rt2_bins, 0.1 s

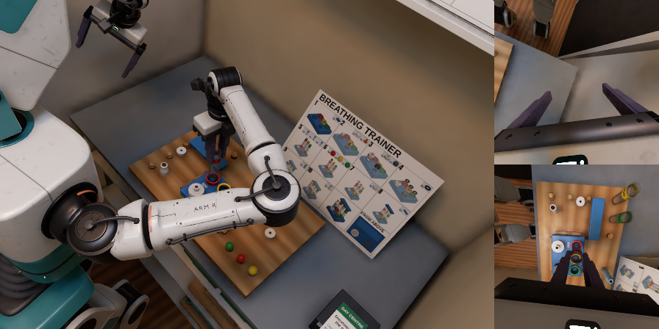R 446 -211 173, 0 0 -100, 96 -29 0, 29. L 454 194 271, -12 44 -89, -30 84 45, 128. Base. Camera -121 -554 993, 57 25 -78, 55 -82 14

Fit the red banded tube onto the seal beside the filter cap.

0 128 128 128 128 128 128 226 128 128 128 128 128 128 0 128 128 128
